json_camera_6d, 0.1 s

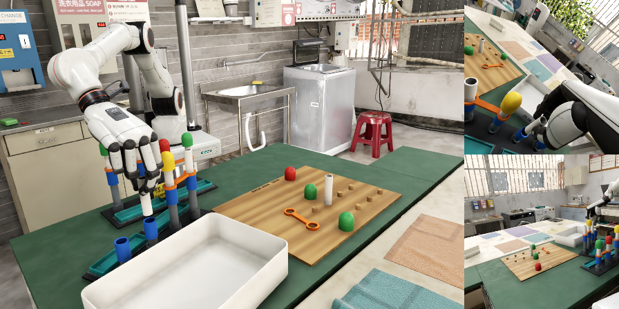R -200 67 748, 10 94 32, 81 11 -58, 13, tips 22 46 177, 34 81 178, 9 79 178, -14 61 80, -31 59 72. Base. Camera 1317, -6 -94 -34
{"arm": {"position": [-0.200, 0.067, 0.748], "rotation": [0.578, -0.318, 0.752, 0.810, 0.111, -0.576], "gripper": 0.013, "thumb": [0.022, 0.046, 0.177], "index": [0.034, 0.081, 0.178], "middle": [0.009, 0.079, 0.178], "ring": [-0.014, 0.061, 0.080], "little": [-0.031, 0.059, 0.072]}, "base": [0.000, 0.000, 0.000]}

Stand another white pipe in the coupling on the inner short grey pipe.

{"arm": {"position": [-0.197, 0.080, 0.749], "rotation": [0.577, -0.334, 0.745, 0.813, 0.142, -0.565], "gripper": 0.000, "thumb": [0.022, 0.054, 0.175], "index": [0.033, 0.077, 0.177], "middle": [0.009, 0.074, 0.176], "ring": [-0.015, 0.061, 0.079], "little": [-0.030, 0.059, 0.073]}, "base": [0.000, 0.000, 0.000]}
